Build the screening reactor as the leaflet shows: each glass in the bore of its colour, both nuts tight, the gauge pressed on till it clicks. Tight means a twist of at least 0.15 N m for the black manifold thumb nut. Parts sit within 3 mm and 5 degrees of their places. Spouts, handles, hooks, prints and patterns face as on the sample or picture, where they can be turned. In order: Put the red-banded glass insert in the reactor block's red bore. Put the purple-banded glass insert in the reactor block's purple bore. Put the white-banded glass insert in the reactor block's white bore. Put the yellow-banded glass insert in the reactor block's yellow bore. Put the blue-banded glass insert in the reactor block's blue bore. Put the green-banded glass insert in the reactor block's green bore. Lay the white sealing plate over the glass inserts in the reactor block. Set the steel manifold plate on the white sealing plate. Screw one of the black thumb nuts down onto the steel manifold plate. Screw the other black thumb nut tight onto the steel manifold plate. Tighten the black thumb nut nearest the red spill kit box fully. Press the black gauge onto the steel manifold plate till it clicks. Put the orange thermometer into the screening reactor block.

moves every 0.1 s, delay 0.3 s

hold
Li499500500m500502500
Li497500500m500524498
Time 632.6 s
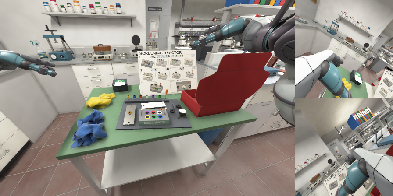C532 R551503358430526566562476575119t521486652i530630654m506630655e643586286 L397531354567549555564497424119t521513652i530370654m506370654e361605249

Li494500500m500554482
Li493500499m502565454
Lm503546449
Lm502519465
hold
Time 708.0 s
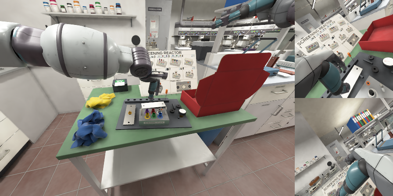C532 R565489361430526566562476575119t521486652i530630654m506630655e647578284 L507576375500600507468507405046t521475653i533409655m509409654e394501297

L500508506498482500500e520499509
L501509504499483500500e518499508
L501511502499486500500e515501507
L500510501499490500500e513502506
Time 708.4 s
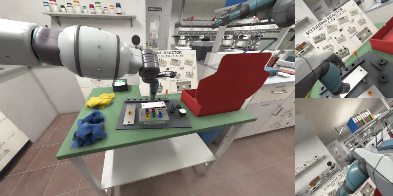C532 R565489361430526566562476575119t521486652i530630654m506630655e648578284 L507579378500600504495504400046t521475653i533409655m509409654e401501301

L499507501500494500500
L500502500
hold
hold
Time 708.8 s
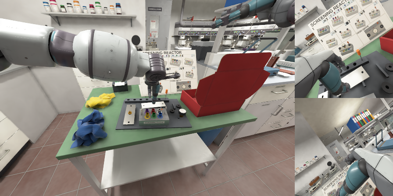C532 R565489361430526566562476575119t521486652i530630654m506630655e647578284 L507583379499600503515503401046t521475653i533409655m509409654e408501304

hold
hold
hold
L499506500
L499512500499500501500
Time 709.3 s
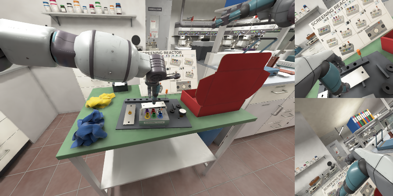C532 R565489361430526566562476575119t521486652i530630654m506630655e648578284 L507583379499600503515503401046t521475653i533409655m509409654e409501304

L499515500
L500513500
L500513499e501504502
L500511500
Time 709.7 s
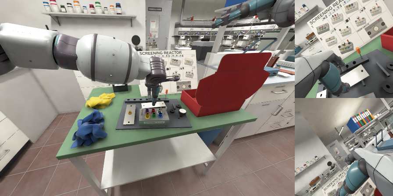C532 R565489361430526566562476575119t521486652i530630654m506630655e648578284 L507587379499600502515503401046t521475653i533409655m509409654e409502305

L500506500
hold
hold
hold
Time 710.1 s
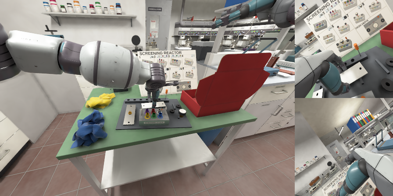C532 R565489361430526566562476575119t521486652i530630654m506630655e648578284 L507592379498600502515502401046t521475653i533409655m509409654e409505306

hold
L500501500
L500502500t500497500i500502500m500501501
Lt500494500i500506500m500504501
L500502500t500499500
Li500506500m500506500
Li500507499m500507499
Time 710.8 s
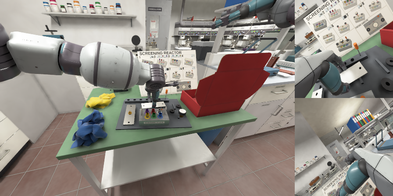C532 R565489361430526566562476575119t521486652i530630654m506630655e647578284 L507592379498600502515503401046t521475653i533409655m509409654e409506306

Li500507499m500507499
Li500507499m500506499
Li499500500m500501499
Lt501492499i500501500m500502499
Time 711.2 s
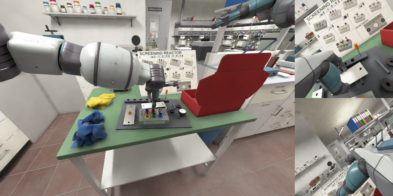C532 R565489361430526566562476575119t521486652i530630654m506630655e648578284 L507592379498600503515503401043t521477654i534414655m509413655e409506306

Lt501488498i500503499m500504498
L499503500t501490499m500504499
Lt501491499
Lt501491498m500505498
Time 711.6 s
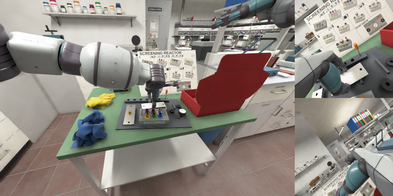C532 R565489361430526566562476575119t521486652i530630654m506630655e647578284 L507592379499600503515503401041t521477654i533417655m509414655e409506306

Lt501490498i499504499
hold
L500503500t501492499i499505499m500506498
hold
hold
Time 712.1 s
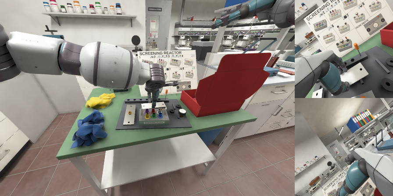C532 R565489361430526566562476575119t521486652i530630654m506630655e647578284 L507592379499600502515502401035t521471652i534418654m509414654e409506306

hold
L500494500
L500487499
L500477498501502500500
L500470494500503500500e493483491
L499464485500503500500e492478488
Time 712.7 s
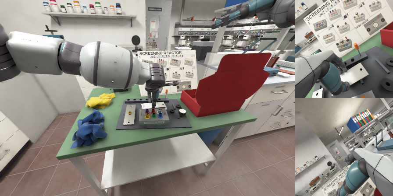C532 R565489361430526566562476575119t521486652i530630654m506630655e648578284 L507591379499600502515502401034t521472653i533419654m510415654e409505306

L499463475500503500500e488477485
L498470465500504500500t500491499i500502500m499507499e484481484
L497478460500504500500i500503500m499504500e484483484
L497489459499504500500t499505502i501497501m500498502
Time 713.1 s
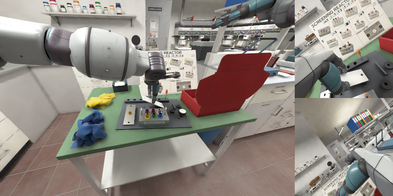C532 R565489361430526566562476575119t521486652i530630654m506630655e647578284 L507579376499600503512503401030t522470653i533422653m510415654e406499302

L499497474t499503501i501500501m500500501
Lt499499501i500502501m500503501
L501501500t500495500i500504500
Li500505500m500505500
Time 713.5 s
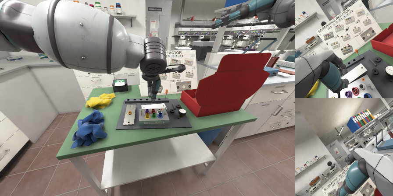C532 R565489361430526566562476575119t521486652i530630654m506630655e647578284 L506569359499600503506503400020t522463652i533424654m509422653e399492296

L500500500t500496500i500505500m500505500
Lt500496500i500505500m500505500
Lt500496500i500505500m500505500
L500500500t500496500i500505500m500505500
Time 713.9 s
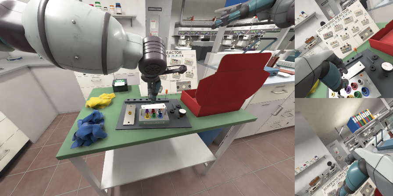C532 R565489361430526566562476575119t521486652i530630654m506630655e647578284 L505569357499600502505503400015t522461653i534426655m509425654e398491295

Lt500496500i500505500m500505500
Lt499500500i500495500m500496500
Lt500505500i500490500m500491500
Lt500509500i500487500m500489500
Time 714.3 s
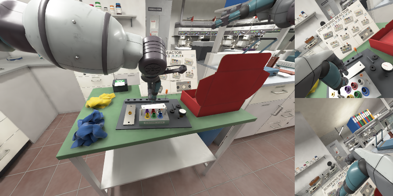C532 R565489361430526566562476575119t521486652i530630654m506630655e648578284 L505569357499600502506502400004t522457653i534433655m509431655e398491295

Lt500510500i500488500m500489500
Lt500511500i500490500m500489500
Lt500511500i500489500m500489500
Lt500511500i500489500m500489500
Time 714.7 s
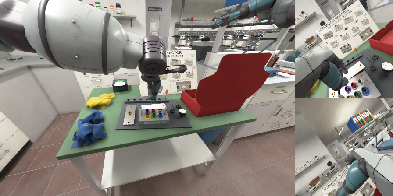C532 R565489361430526566562476575119t521486652i530630654m506630655e648578284 L505569357499600502506502400014t522460653i534425655m509425654e398491295

Lt500511500i500488500m500489500
Lt500511500i500489500m500489500
Lt500511500i500489500m500489500
L500502499t500499500i500502500m500502500
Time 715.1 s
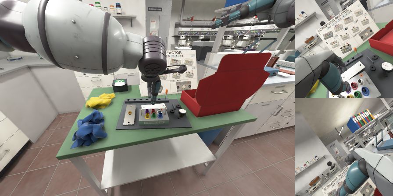C532 R565489361430526566562476575119t521486652i530630654m506630655e647578284 L505569357499600502506502400042t521473653i534411655m509411654e398491295

L501508494t500499500i500502500m500502500
L502514490500501500500t500502500i500499500m500499500
L503520488499502500500t500508500i500492500m500492500
L502523488t500510500i500490500m500490500e500508504
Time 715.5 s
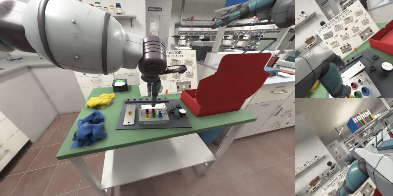C532 R565489361430526566562476575119t521486652i530630654m506630655e647578284 L505569357499600502506502400064t521484653i534399655m509399655e398492295

L502523491499501500500t500511500i500489500m500489500e500507504
L502520495t500511500i500489500m500489500e501509505
L501520497t500511500i500489500m500489500e501509505
L499520499t500509500i500492500m500491500
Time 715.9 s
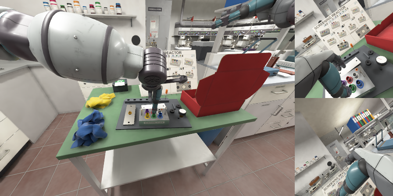C532 R565489361430526566562476575119t521486652i530630654m506630655e648578284 L506577352499600501504501400074t521489653i534395655m509395655e398495297

L499519500
L500515500
L500508500
L500503500
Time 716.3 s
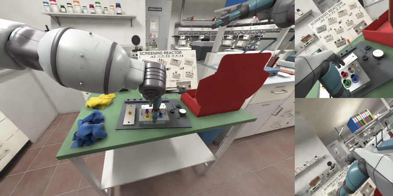C532 R565489361430526566562476575119t521486652i530630654m506630655e647578284 L507586350499600501503501400102t521503653i534381655m509381655e399499299

hold
Lt500498500m500502500
Lt500495500i500503500m500505500
Lt500495500
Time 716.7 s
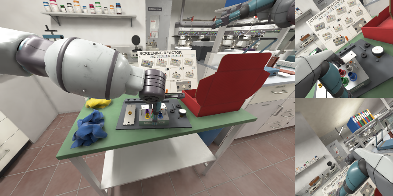C532 R565489361430526566562476575119t521486652i530630654m506630655e647578284 L507590350499600501503501400106t521505653i534379655m509379655e399502300

Lt500495500i500503500m500505500
Lt500495500i500503500m500505500
Lt500495500i500503500m500505500
Lt500501500i500503500m500499500
Lt500499500i500499500m500501500
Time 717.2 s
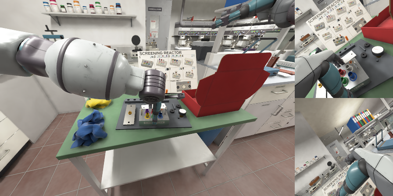C532 R565489361430526566562476575119t521486652i530630654m506630655e648578284 L507590350499600501503501400096t521499653i534383655m509384655e399502300

Lt500489501i500502501m500505500
Lt501479500i499507500m500510499
Lt501474500i499511501m500513499
hold
Lt501475499i499511501m500514499
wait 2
L501499496
L503499492
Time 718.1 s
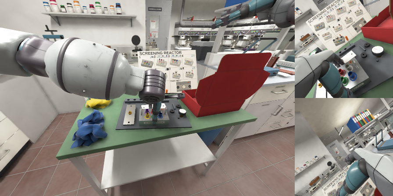C532 R565489361430526566562476575119t521486652i530630654m506630655e648578284 L507590350499600501503501400090t522496653i533385655m509385655e399502300

L504499489
L505499487e502496500
L505499486t501479500i500515501m500517499e503496500
L505499487t501485500i500512501m500514500e502496500
L504499491t501495500i500504500m500505500
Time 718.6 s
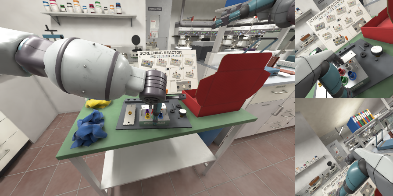C532 R565489361430526566562476575119t521486652i530630654m506630655e648578283 L507590348499600501503501400090t521493653i533383655m509383654e399501300

Lt501500500i499500500m499500500
Lt501501500i500499500m499500500
Lt501501500m500501500
Lt501501500i500500501m501500500
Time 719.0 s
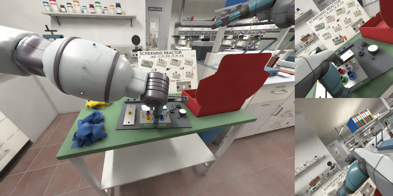C532 R565489361430526566562476575119t521486652i530630654m506630655e648578284 L508591345499600501503501400091t520493653i534382655m509382655e400500300

L501499498t500503500i500498501m501499500
Lt500507500i500496500m500497500
Lt500509500m500497500
hold
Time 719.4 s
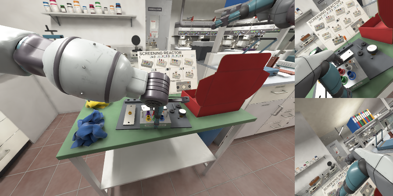C532 R565489361430526566562476575119t521486652i530630654m506630655e647578284 L508591345499600501503501400095t521494653i534379655m509379654e400500300

Lt501503500i500501500m501500500
Li500502500m500502500
Li500502500
Li500502500m500503500
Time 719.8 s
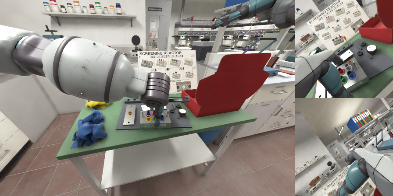C532 R565489361430526566562476575119t521486652i530630654m506630655e647578284 L509590344499600501503501400107t521504653i534376655m509376654e400500300

hold
hold
hold
Lm500502500
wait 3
Li500501500m500502500
hold
L500500499
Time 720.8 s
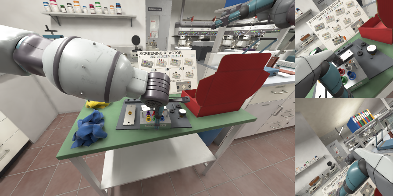C532 R565489361430526566562476575119t521486652i530630654m506630655e647578284 L509590344499600501503501400105t521504653i534378655m509379654e401500300

L500500496
L500497495t500498500
L500490498t500495500m500501500
L500483501t500492499m500501500
L500477501t500490499e498486493
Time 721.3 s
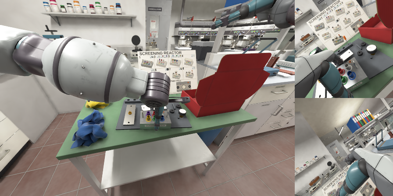C532 R565489361430526566562476575119t521486652i530630654m506630655e647578284 L509590344499600501503501400105t521504653i534378654m509378654e400500300

L500477506t500490500e499488494
L500482521500498500500e502493498
L500489536500496499500t500494500e506500503
L500496545500495499500e511504507
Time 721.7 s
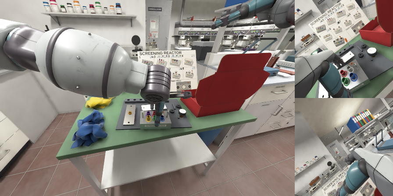C532 R565489361430526566562476575119t521486652i530630654m506630655e648578284 L509584344499600501503501400096t522495653i533379655m509378654e400497299

L501502547501496500500t500497500e514508510
L501509544501496500500t500500501i500501500m500502500e514513512
L500515537501496500500t500494500i500505501m500505501e511514511
L500518523501497500500t499500500i500502500m500502500e510512509
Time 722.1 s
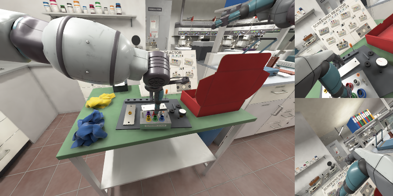C532 R565489361430526566562476575119t521486652i530630654m506630655e648578284 L509579357500600500508500400088t522487653i533379655m509378654e402496299

L500517510t500499500i500504500m500504500e504511506
L500509503i500506500m500506500e501507503
Li500509500m500509500e499501500
L500501499i500510500m500511500
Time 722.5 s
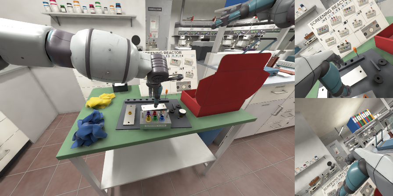C532 R565489361430526566562476575119t521486652i530630654m506630655e647578284 L509584373499600500513500401081t522483653i533382655m509382655e408501304

Li500510500m500511500
Lt500499500i500499500m500501500
L500500500t500488499i500503500m500504500
Lt500501500i500502500
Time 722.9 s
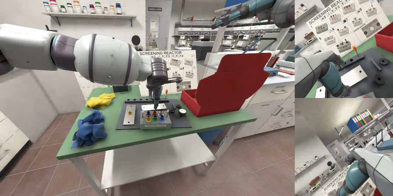C532 R565489361430526566562476575119t521486652i530630654m506630655e648578284 L509586373499600501514501401072t522484653i533392655m509391654e408503305

Lt500503500m500505500
Li500503500
hold
Lt500499500i500501500m500502500
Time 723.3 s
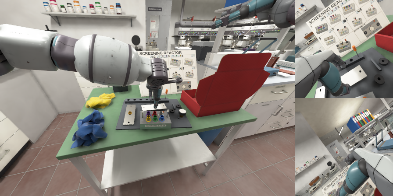C532 R565489361430526566562476575119t521486652i530630654m506630655e648578284 L509587373499600501514501401061t522478653i533397655m509397655e408503305

Lt500498500i500503500m500502500
Lt500496500i500502500m500502500
Lt500501500i500500499
L501501501500499500500t500501500i500501500
L505506501t500501500
L508511502t500499500
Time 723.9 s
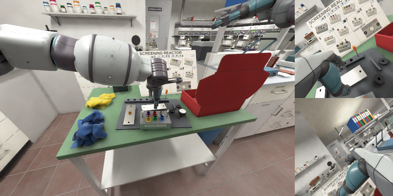C532 R565489361430526566562476575119t521486652i530630654m506630655e647578284 L509587373499600501514501401060t522481653i533401655m509402655e408503305

L506514502
L503514501500499500500e505506504
L501513500e505504503
L500511500
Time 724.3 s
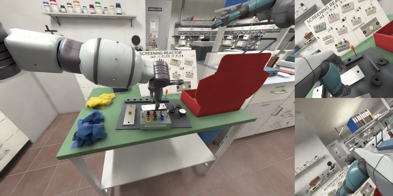C532 R565489361430526566562476575119t521486652i530630654m506630655e647578284 L511590374499600501514501401060t521482653i533402655m509402655e410505306

L500506500
hold
Li500501500m500501500
L500500499t500496500i500505500m500504500
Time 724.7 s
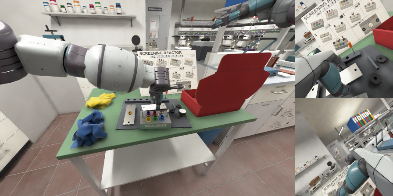C532 R565489361430526566562476575119t521486652i530630654m506630655e647578284 L512595374499600501515501401060t521482653i533402655m509402655e412507307

Lt500495500i500505500m500505500
Li500506500m500505500
Lt500499500i500502500m500501500
Lt500490499i500505499m500504499
Lt501481497i500509498m500508498
